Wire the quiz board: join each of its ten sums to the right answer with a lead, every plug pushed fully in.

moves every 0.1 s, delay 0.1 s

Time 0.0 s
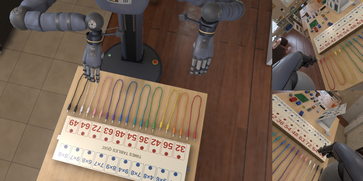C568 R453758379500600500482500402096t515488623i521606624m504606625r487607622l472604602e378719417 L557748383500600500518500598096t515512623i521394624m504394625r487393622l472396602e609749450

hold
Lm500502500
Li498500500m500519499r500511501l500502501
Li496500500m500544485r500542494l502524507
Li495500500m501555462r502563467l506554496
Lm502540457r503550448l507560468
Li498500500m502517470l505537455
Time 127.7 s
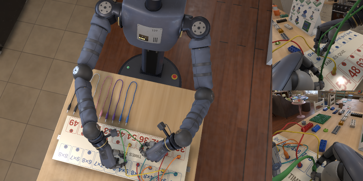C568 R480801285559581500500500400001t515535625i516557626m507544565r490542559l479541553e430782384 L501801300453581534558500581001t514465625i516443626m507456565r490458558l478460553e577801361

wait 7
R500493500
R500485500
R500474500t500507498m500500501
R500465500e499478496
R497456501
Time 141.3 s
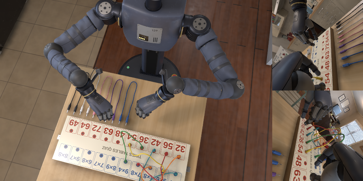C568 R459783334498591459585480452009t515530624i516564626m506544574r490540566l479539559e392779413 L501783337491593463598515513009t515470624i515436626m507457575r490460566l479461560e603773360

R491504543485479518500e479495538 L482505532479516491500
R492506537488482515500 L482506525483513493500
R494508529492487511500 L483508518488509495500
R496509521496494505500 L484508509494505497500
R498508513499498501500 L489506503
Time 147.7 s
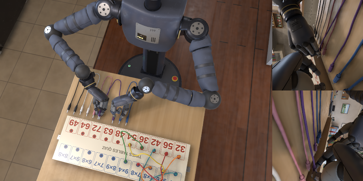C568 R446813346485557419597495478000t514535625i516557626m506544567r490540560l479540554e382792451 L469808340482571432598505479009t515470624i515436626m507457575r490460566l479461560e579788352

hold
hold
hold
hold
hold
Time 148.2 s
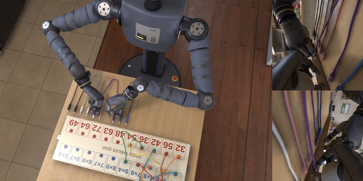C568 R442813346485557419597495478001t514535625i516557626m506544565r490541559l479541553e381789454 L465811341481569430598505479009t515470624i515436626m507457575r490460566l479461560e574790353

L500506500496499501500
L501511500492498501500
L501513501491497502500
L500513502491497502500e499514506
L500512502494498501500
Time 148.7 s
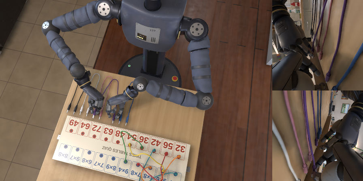C568 R442813346485557419597495478001t514535625i516557626m506544565r490541559l479541553e381789454 L465814341482562424598505481009t515470624i515436626m507457575r490460566l479461560e574795354

L500510501497499500500
L500508500
L500505500
hold
hold
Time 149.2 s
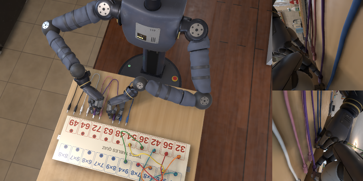C568 R442813346485557419597495478001t514535625i516557626m506544565r490541559l479541553e381789454 L465819341483557420598505483009t513470624i515436626m507457575r490460566l479461560e574799356

Lt503500500
hold
Lt503496500i501504500
Lt502496500i500505500
Lt502495500i501506500
Lt502495500i501507500
Li501507499
Lt501495500i501508499
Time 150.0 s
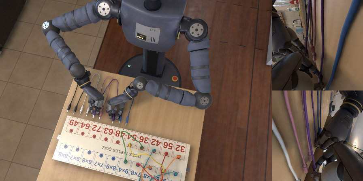C568 R441813347485557419597495478001t514535625i516557626m506544565r490541559l479541553e381789454 L465819341483557420598505482003t514466624i515440626m507457575r490460566l479461560e574799356

L501502499t502497499i501507498m500500499
Lt502492497i502511496m500500498r500499498l500500498
Lt503487495i503515494m500500497r500500497
Lm500500497r500500497l501500497
R500499500 L501501500m500500497r500500497
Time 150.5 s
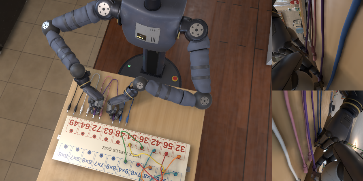C568 R441813346485557419597495478001t514535625i516557626m506544565r490541559l479541553e381789454 L465818341483557420598505482000t514465624i516443626m507457573r490460565l479461558e574799356

R500494500 L501495499501499500500m500500497r500500497l501499497
R500489499502501498500 L501488498503499501500t501488496i502515494m500500497r500500497
R500483498506504494500 L500477496507496503500t501490497i501513496m500500497r500500497l500500498
R500478496510508490500 L500471493513492505500t501494498i501508497m500500497r500499497l500500498
R500473493514511485500 L500466488519489508500i501507498m500500497
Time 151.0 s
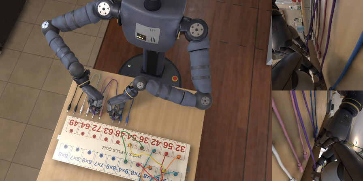C568 R441809346485561422597492475001t514535625i516557626m506544565r490541559l479541553e380788453 L465813340484561422599508486000t515465624i516443626m507456568r490460560l479460554e573796355

R500471490518514482500 L501465481524487510500m500499498l500499499
R500469485521516479500 L501464473528485511500i501506498r500498499e494483493
R499469480523518476500 L502466466530483512500r500499500
R498472475525519475500 L502469460532481514500
R498475471526520474500 L503474455533481514500
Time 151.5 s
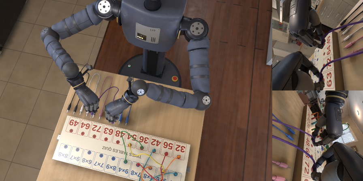C568 R441794341495587452579473444001t514535625i516557626m506544565r490541559l479541553e383785438 L466796330486588454595525520001t515466624i516443626m507455565r490458558l479459553e569789352

R498482466526520474500t501509497i501492497r500501500 L504481451533481514500
R497490463525519475500t501508498i501492498e519489463 L505488449533481514500
R497501464523519476500 L505497449532482513500
R497510467522518478500t501510497i502490497r500501499 L505504452529483512500t500492498i501508498m500500501
R497519474519515480500t501511497i502489496m500501499r499501498l500500499 L504511457525485511500t500491497i501509497m500500499r500499499
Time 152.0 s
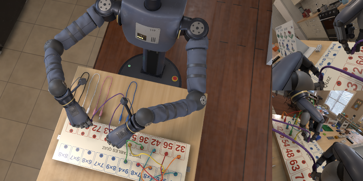C568 R441787324531595493539480410001t514535625i516557626m506544565r490542559l479541553e393780417 L467787305469595507573519566001t515466624i516443626m507455565r490458558l479459553e562784350

R497523481516513483500t501512496i502488495m500501498 L503517463521487509500t501489497i502511496l500499499
R497524488512510488500t501511496i501489496r500501498l500501499 L503523473515490507500t501488497i502512496m500500498r499499498
R498522493508507492500t501508498i501493498r500500499l500500499 L502525482510493504500t501487496i502513495l500499499
R500517497504504496500m500499501r500500501l501500500 L502523490505496502500t502488496i502511496
R501513499l501499501 L501517496t502490497i502510497l500500499
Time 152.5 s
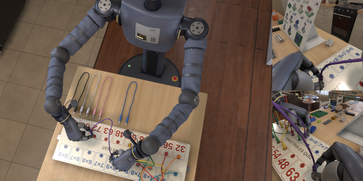C568 R441798315557581509515500401001t513535624i516557626m506545564r490543557l478542552e400784410 L468797289451581532555501583001t514465624i516444626m507455564r490457557l478458552e554784351

R500507500m500499502 L500509499t502491497i502509497m500500499
Lt501494498i501506498m499500500l501500500
L500500501m500500501r500500501l501501501
Lm500500502l501501502
Lr500501502
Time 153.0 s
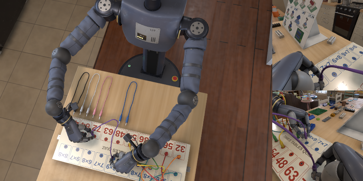C568 R441801315558581509514500401000t513536625i516558626m506544566r490543558l479541553e400785410 L468801287450581532554500584001t514466624i516443626m506455564r489457557l478458551e554786352

L500501500
R500503501 L500503500
R500506501501500500500 L500505500
R500506501 L500506500
R500504500 L500505500
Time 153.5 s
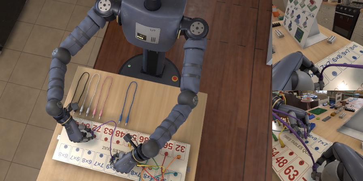C568 R441803315558581509514501401000t513536625i516558626m506544566r490543558l479541553e400786411 L468802287451581532554500584001t514465624i516443626m507455565r490458559l478459553e554786352

R500503500 L500503500
R501503500 L500502501
hold
hold
hold
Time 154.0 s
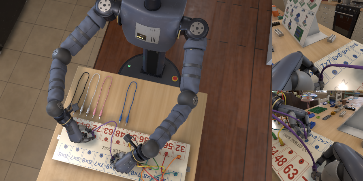C568 R441804315558581509514501401000t513536625i516558626m506544566r490543558l479541553e401787411 L468804288451581532554500584001t514465624i516443626m507455565r490458559l478459553e554787352

hold
hold
R500501500 L500501500
R500502500t502509497i501490497 L500502500t502492498i501508498
R500503500m500501499 L500503500t502491498r500499499
Rr500500499 Lm500500499l500499499
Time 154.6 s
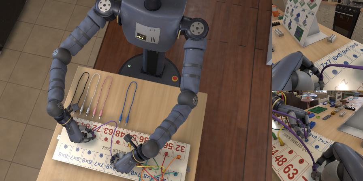C568 R441805315558581509514501401000t514536625i516557626m506544566r490543558l479541553e401787411 L468804288450581532554500584001t514465624i516443626m507455565r490458559l478459553e554788352

R500503499t502511496i502489496m500501498l500501499 L500503500i501510497r500499498
Rt502513496i502487496r500500498 Lt501489497i501512496
R501503500t502515495i503486495 L500503500t501487496i502513495m500500499l500500499
Rt502517494i503484494m500500499r500501499l500500499 Lt502485495i503514495
R500503500t502518494i503482493 L500504500t502483494i503515494r500500499
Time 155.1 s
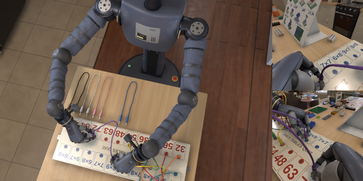C568 R442805315558581509514501401000t514536624i517557626m506545564r490543556l478542551e401787411 L468805288450581532554501584000t515465624i516444626m507455564r490457557l478458551e554788352

R500504500t502519493 Lt502482493i503517493m500500499
L500504499i502517493
R499505500 L500505499
R499506499 L499506500t502484494
R500507499 L499507500
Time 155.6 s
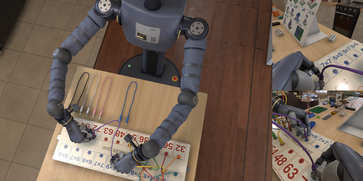C568 R441805315558581509514501401000t514536624i517557626m506545563r490543556l478542551e401787411 L468805288450581531554501584000t515464624i518444626m507455563r490457556l478458551e554788352

R500507499 L500508499
R500506500 L500507499
R500506500 L500506500
hold
hold
